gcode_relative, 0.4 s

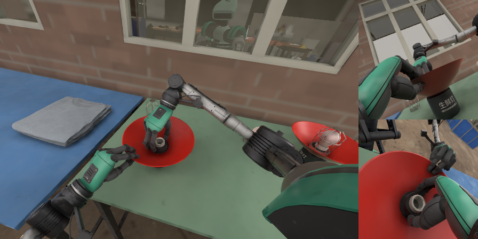R 497 -212 96, -1 -1 -100, -34 94 -1, 53, tips 15 13 124, 24 81 125, 7 81 126, -10 41 66, -22 39 60. L 458 -106 115, 29 -88 -38, -21 33 -92, 0, tips 15 -42 123, 24 -51 125, 6 -54 124, -10 -43 56, -22 -42 51. Base. Head -32 28. Camera 154 -48 489, 66 -46 -59, -52 -85 9

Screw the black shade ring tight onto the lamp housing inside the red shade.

T1 G91 G1 X0.0 Y0.6 Z-0.7 A0.0 B0.0 C-4.0 S34.5
T1 M100 (thumb) 4.4 39.4 -15.6
T1 M100 (index) -2.3 -17.2 -4.6
T1 M100 (middle) -0.5 -16.6 -7.2
T1 M100 (ring) 0.0 0.1 -2.0
T1 M100 (little) 0.6 0.5 -2.2
